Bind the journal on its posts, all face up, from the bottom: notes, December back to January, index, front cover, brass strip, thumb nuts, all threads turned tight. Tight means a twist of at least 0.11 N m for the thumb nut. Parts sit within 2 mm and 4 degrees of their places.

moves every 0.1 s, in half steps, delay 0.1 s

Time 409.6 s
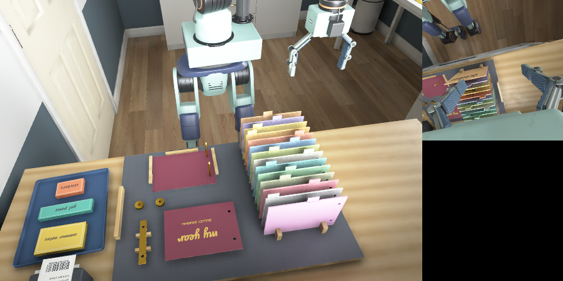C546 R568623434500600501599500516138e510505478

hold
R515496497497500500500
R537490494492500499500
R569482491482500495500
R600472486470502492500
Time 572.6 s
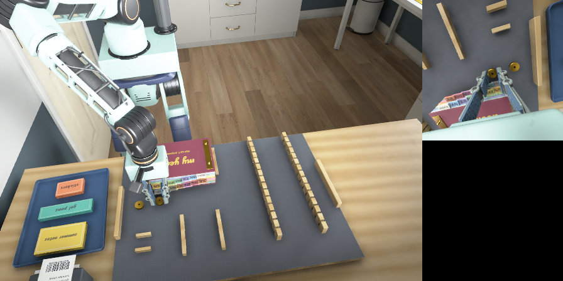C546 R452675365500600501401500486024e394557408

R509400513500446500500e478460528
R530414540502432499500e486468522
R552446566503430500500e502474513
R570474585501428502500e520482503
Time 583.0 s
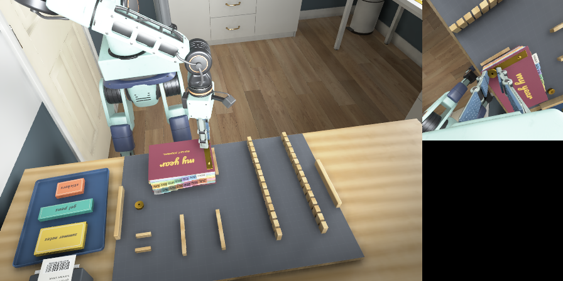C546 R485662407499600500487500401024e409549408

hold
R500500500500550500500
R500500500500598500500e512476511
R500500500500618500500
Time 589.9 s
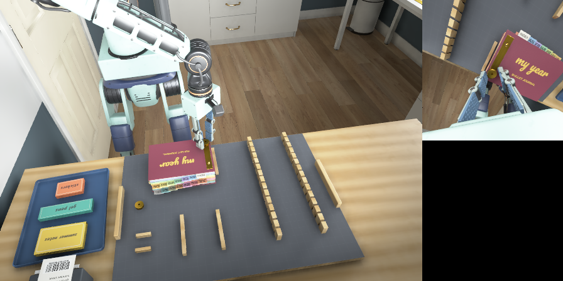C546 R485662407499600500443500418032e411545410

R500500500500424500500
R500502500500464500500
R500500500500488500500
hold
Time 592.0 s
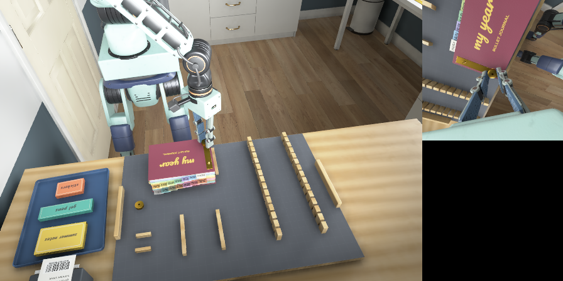C546 R485662407500600500438500579024e423532420

R497500500500618500500
R497500500500618500500
R497500500500618503500
R497500500501618502500
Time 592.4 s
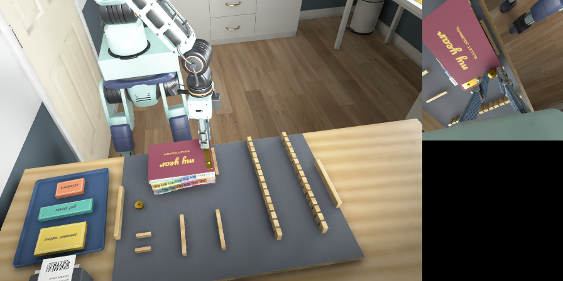C546 R485662407500600500521500598024e430526425

R498500501500618500500
R498500501500620500500e533486526
R498500501500618500500
R498500501500618500500
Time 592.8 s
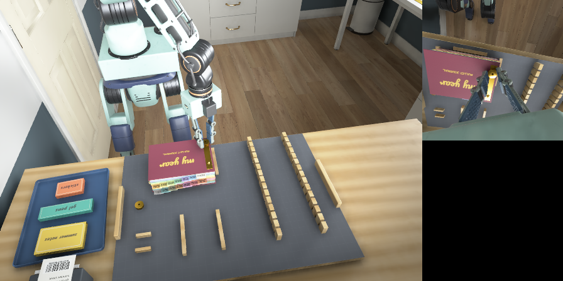C546 R485662407500600500589500545024e438523431

R498500501498618501500
R498500501500618500500
R498500501500616500500e528494522
R498500501500618500500
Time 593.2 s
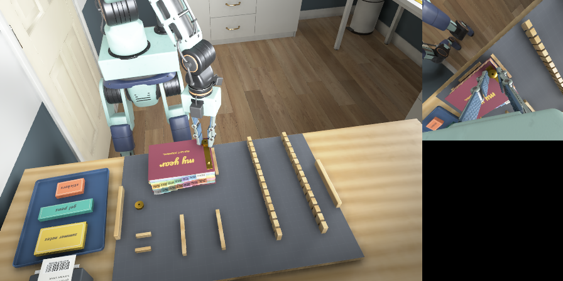C546 R485662407500600500591500459024e445520437

R498500501500620500500
R498500501500618500500
R498500501498616501500
R498500501498616501500
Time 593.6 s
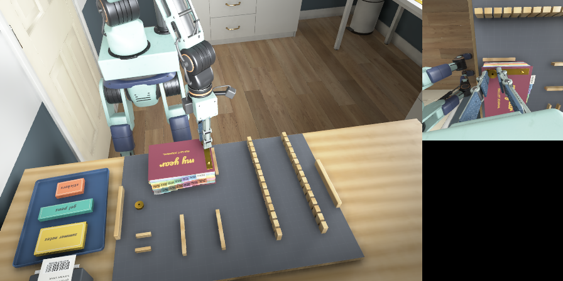C546 R485662407500600500526500403024e451519442

R500500500500610500510e527502520
R500500500500574500508
R500500500498536501500
hold
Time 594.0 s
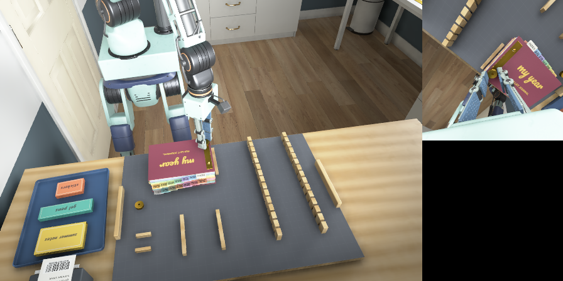C546 R485662407500600500453500411031e457519447

hold
hold
hold
hold
R500500500500452500500
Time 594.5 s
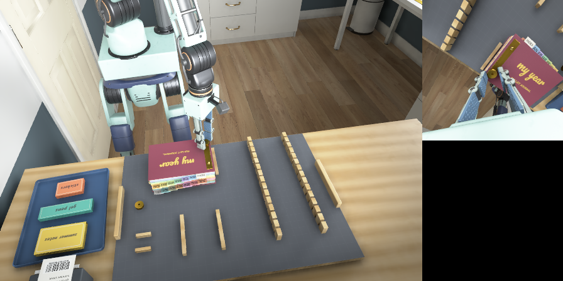C546 R485662407499600500450499414032e458519448

R500500500500402500500
R499500498501382502500
R500500500501382502500
R500500500503382500500e463504468
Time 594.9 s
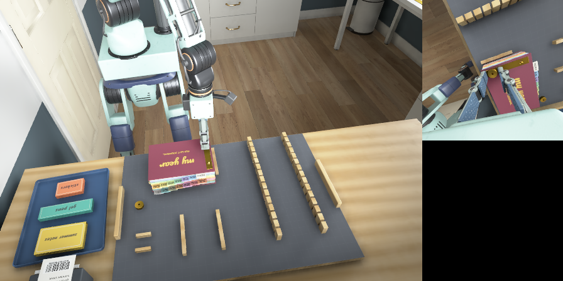C546 R485663407499600499516500401032e454519444

R500500500502382499500
R499500498500380500500
R501500502500382500500
R501500502501382502500
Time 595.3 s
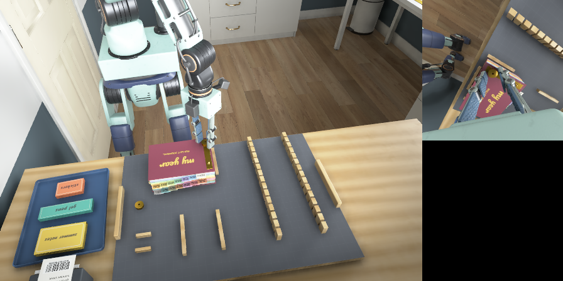C546 R485662407499600500586500450032e447520439

R500500500501382502500e464512469
R499500498500384500500
R499502498502382499500
R500502500501382502500
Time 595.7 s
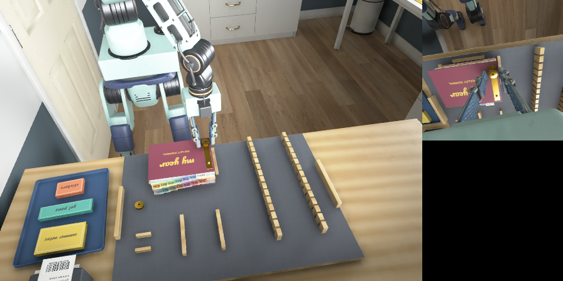C546 R485662407499600500594501535032e439522433

R500500500500382500500
R500500500500384500500
R500500500501384502500e463522468
R500500500501382502500
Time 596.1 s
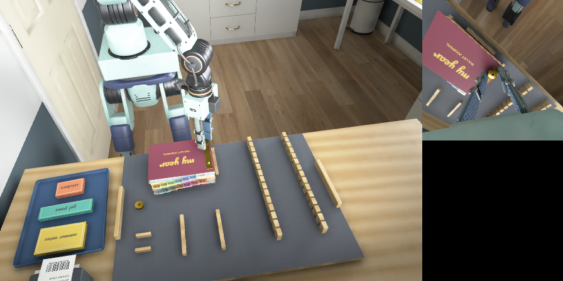C546 R485663407499600500532500595032e432525427

R500500500500384500500
R500500500500382500500
R500502500500380500500
R500502500501382502500e467534470
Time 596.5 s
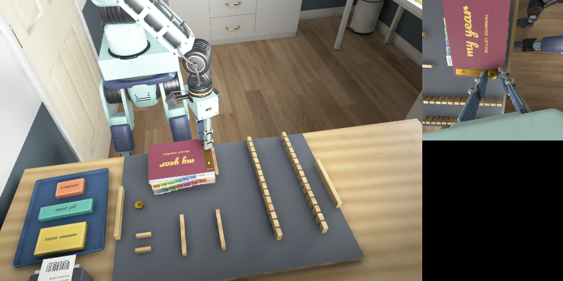C546 R485662407499600500448500585032e425530421

R498500501501382502500
R500500500500382500500
R500500500500384500500e469532477
R500500500500384500500
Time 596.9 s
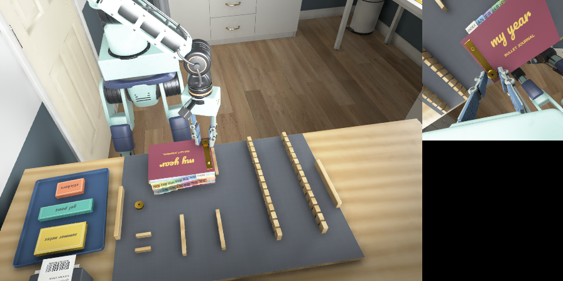C546 R485663407499600500401499513032e418537415

R500500500500382500500
R501502502500380500500e476534480
R500502500501382502500
R500500500501382502500
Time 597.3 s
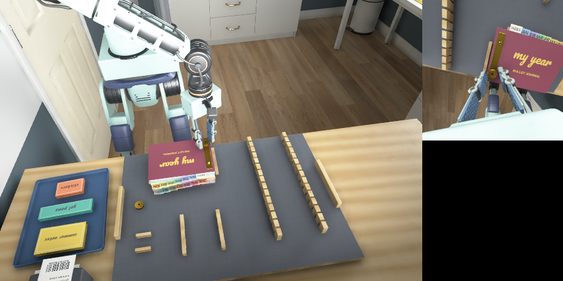C546 R485663407500600500427500432032e412544411

R500500500500388500485e481532487
R498500501500424500500
R500500500500466500500
R500500500500490500500
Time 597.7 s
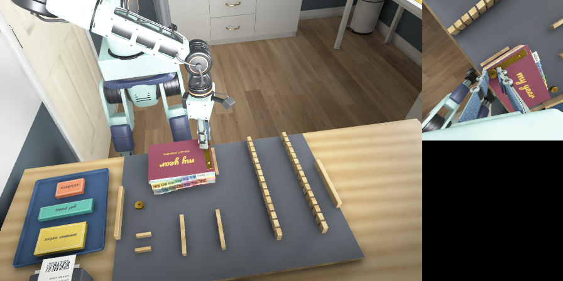C546 R485663407499600500485500401024e408550408

hold
hold
R500500500500544500490
R500500500500590500500e514476510
